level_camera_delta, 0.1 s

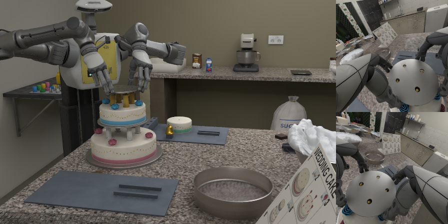R -233 270 1345, 25 96 10, 28 2 -96, 91, tips 10 -3 133, 25 108 135, 7 101 135, -11 45 65. L -134 271 1389, -25 96 -13, -54 -2 84, 90, tips 10 3 134, 25 -106 135, 7 -100 135, -11 -45 65. Base. Camera 547, 0 26 96, 100 1 0

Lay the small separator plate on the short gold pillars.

R500506501500500500485t499503501i501495501m500500500r500499502 L498507499500500500483t500489501i501507501m500501500r500499498
